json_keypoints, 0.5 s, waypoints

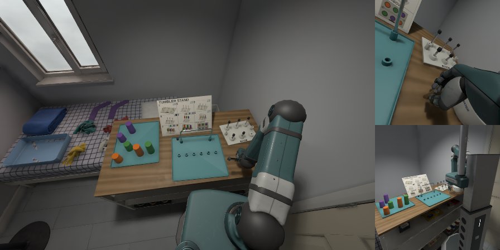R 468 -78 61, 0 1 -100, 97 -23 -1, 14, tips 16 34 122, 23 62 124, 6 64 124. Base. Camera 13 188 959, 60 12 -79, 20 -98 0
{"arm": {"points": [468.6, -79.0, 181.1, 451.6, -74.3, 61.2, 484.6, -82.1, 61.0], "thumb": [16.0, 34.1, 122.1], "index": [23.4, 62.3, 124.4], "middle": [6.2, 63.7, 124.0]}, "base": [0.0, 0.0, 0.000]}

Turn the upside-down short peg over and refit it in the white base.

{"arm": {"points": [468.2, -78.7, 166.1, 446.5, -73.2, 46.2, 489.3, -83.5, 46.0], "thumb": [15.5, 27.3, 124.1], "index": [23.4, 66.7, 125.3], "middle": [6.3, 66.2, 125.3]}}
